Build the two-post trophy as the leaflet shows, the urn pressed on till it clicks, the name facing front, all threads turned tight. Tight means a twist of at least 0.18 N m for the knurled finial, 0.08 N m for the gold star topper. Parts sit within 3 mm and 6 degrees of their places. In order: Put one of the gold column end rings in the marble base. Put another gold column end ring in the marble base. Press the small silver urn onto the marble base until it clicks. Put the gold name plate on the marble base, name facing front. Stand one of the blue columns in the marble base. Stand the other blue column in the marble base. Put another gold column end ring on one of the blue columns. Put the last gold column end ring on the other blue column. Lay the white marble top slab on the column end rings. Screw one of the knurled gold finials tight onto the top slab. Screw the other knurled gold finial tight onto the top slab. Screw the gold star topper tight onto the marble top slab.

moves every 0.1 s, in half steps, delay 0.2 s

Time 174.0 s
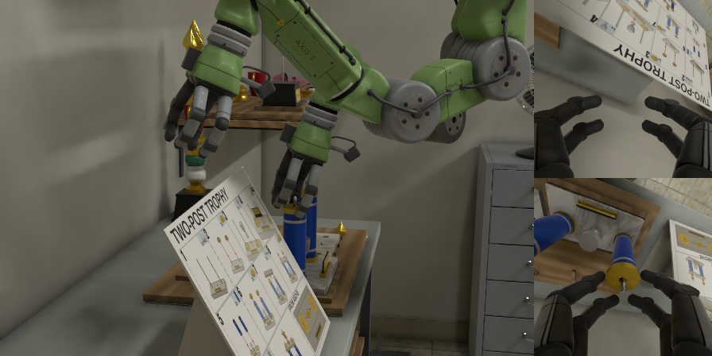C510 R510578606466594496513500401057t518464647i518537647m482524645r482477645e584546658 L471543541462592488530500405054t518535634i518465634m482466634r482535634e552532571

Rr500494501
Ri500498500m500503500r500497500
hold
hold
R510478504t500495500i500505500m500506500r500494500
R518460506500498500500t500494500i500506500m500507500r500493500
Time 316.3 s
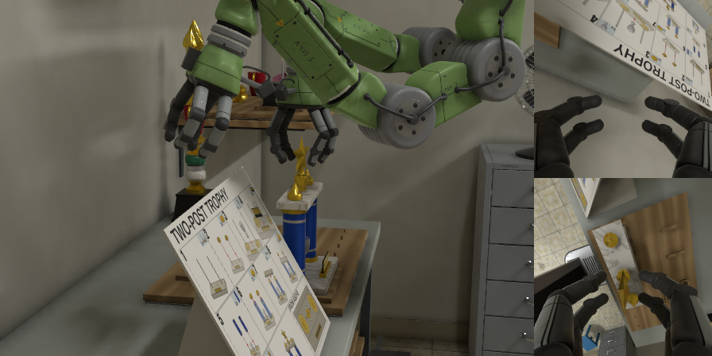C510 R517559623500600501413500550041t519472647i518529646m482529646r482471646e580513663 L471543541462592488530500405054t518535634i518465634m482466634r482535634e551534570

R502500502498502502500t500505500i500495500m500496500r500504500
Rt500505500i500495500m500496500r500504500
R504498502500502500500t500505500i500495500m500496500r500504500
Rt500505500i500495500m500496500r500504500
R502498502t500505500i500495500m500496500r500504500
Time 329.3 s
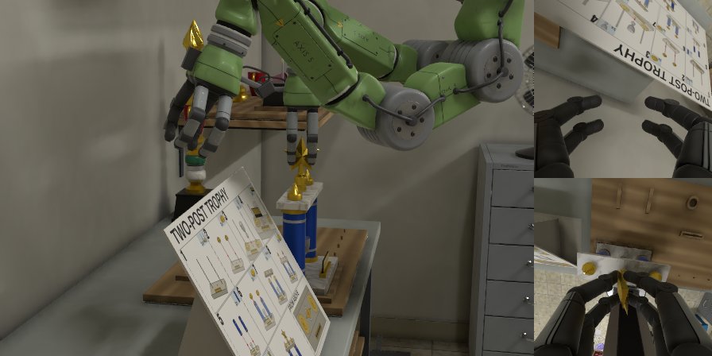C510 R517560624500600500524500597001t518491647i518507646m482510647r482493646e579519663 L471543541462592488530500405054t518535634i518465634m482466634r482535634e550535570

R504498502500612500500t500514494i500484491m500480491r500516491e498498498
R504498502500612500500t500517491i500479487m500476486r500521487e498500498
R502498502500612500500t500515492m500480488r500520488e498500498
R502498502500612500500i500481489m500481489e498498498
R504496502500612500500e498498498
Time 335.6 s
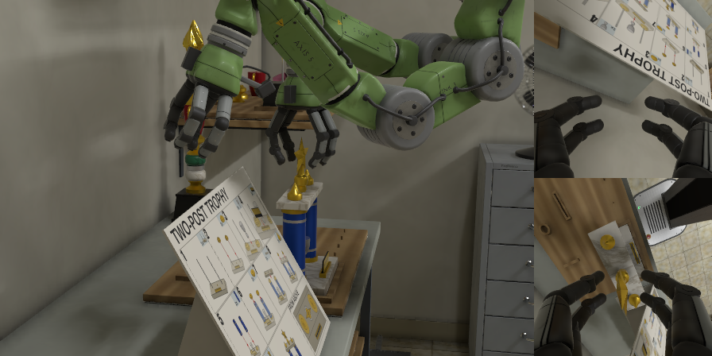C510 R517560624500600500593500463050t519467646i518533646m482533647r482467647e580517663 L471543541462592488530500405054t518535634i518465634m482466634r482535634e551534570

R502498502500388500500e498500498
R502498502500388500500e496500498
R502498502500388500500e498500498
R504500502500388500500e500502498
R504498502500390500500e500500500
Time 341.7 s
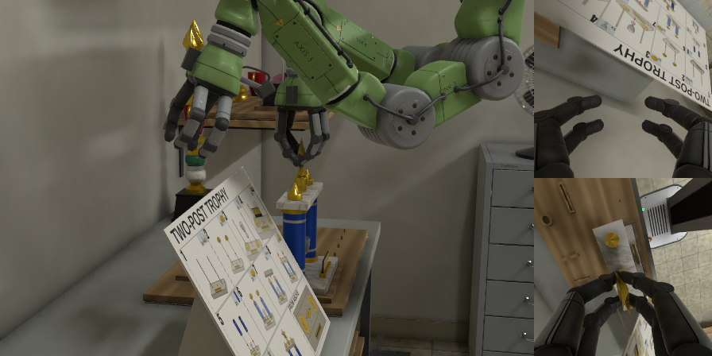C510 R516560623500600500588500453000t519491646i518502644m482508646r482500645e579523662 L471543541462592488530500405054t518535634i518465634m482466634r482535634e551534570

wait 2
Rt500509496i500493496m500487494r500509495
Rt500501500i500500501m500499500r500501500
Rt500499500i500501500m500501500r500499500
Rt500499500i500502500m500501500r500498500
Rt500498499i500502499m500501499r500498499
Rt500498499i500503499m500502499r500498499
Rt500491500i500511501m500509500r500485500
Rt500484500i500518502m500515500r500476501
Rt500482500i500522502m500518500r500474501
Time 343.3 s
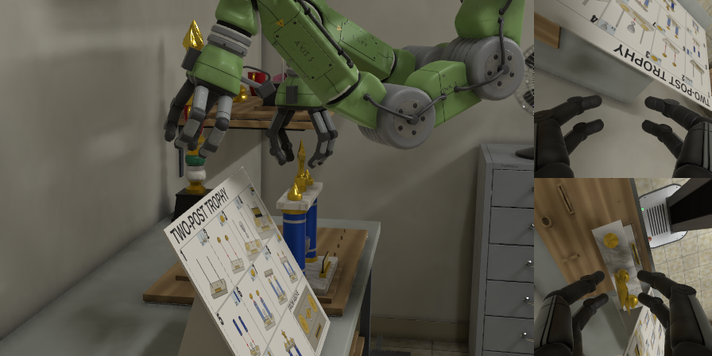C510 R517560623500600500588500452049t519466646i518531647m482532646r482467646e579523662 L471543541462592488530500405054t518535634i518465634m482466634r482535634e551534570

Ri500501500
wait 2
R507496522
R511494544e519488524 Le498502500
R513492556
R515494558
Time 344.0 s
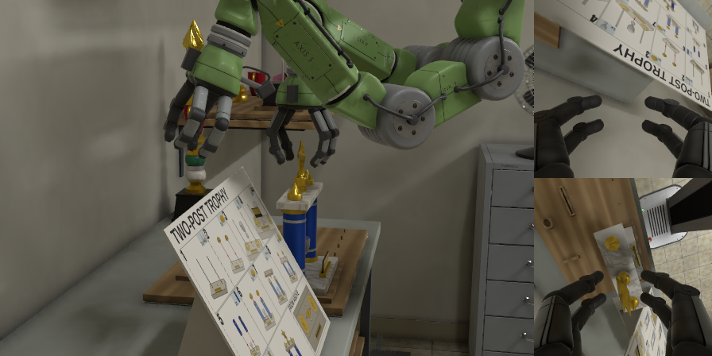C510 R517560628500600500588500452051t519466646i518533647m482533646r482467647e581522665 L471543541462592488530500405054t518535634i518465634m482466634r482535634e551534570

R515498558500504500500
R515500558498508502500
R517506560496516502500
R520514566494524504500
R524524573490536508500
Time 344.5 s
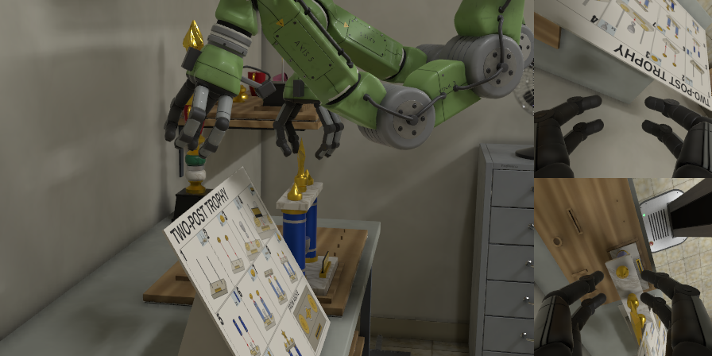C510 R521559643498600497585500447051t519466646i518533647m482533646r482467647e589523673 L471543541462592488530500405054t518535634i518465634m482466634r482535634e551534570

R526532577488544510500
R528538581488550512500
R530540581488552516500
R528542575488552516500
R524542565492548516500
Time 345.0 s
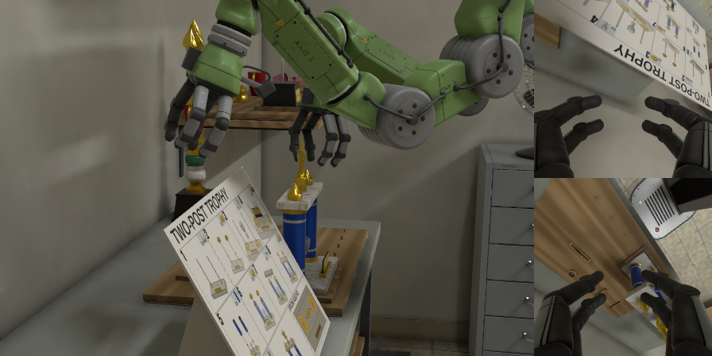C510 R527568663484598490557500418051t519466646i518533647m482533646r482466647e606538681 L471543541462592488530500405054t518535634i518465634m482466634r482535634e551534570

R519542550494542514500
R515540534496536514500
R508536518498528512500
R506532508498520508500
R504518504500512504500
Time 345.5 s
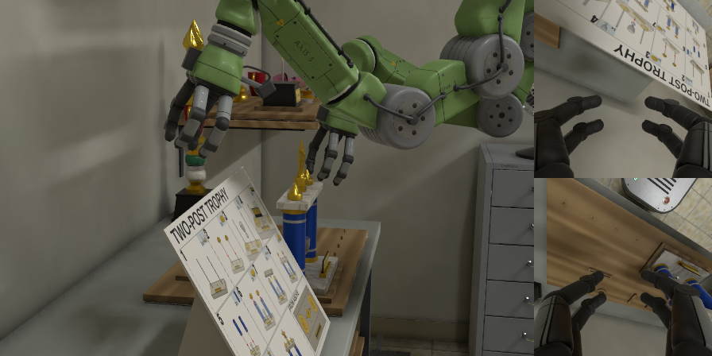C510 R531579675468595493523500403051t519466646i518533647m482533646r482466647e623547683 L471543541462592488530500405054t518535634i518465634m482466634r482535634e550534570

R502506502500504502500
hold
hold
hold
hold
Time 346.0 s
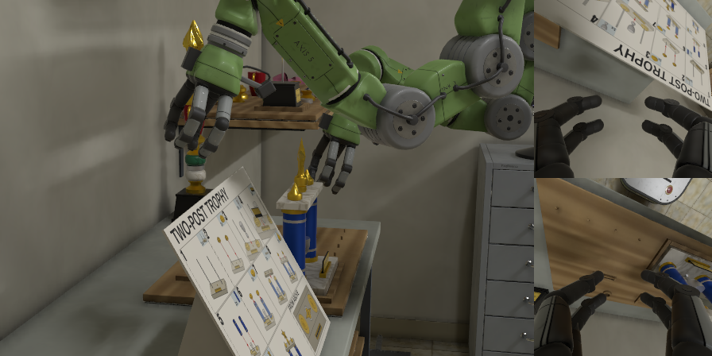C510 R531581675466594494518500402051t519466646i518533647m482533646r482466647e625547683 L471543541462592488530500405054t518535634i518465634m482466634r482535634e550534570

hold
hold
hold
hold
hold
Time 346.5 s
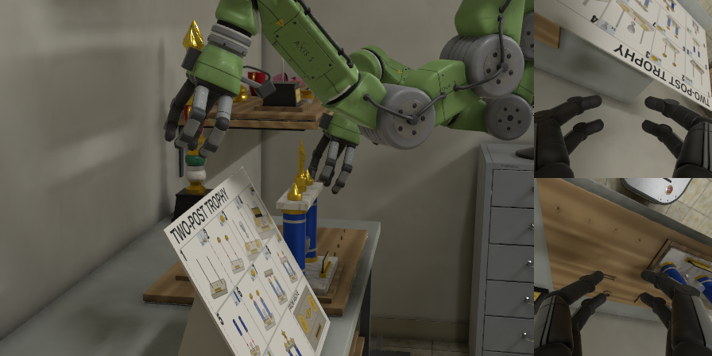C510 R531581675466594494518500402051t519466646i518533647m482533646r482466647e625547683 L471543541462592488530500405054t518535634i518465634m482466634r482535634e550534570

hold
hold
hold
hold
hold
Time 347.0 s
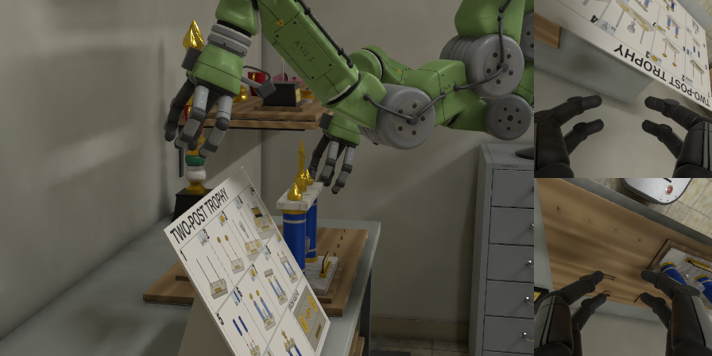C510 R531581675466594494518500402051t519466646i518533647m482533646r482466647e625547683 L471543541462592488530500405054t518535634i518465634m482466634r482535634e550534570

done
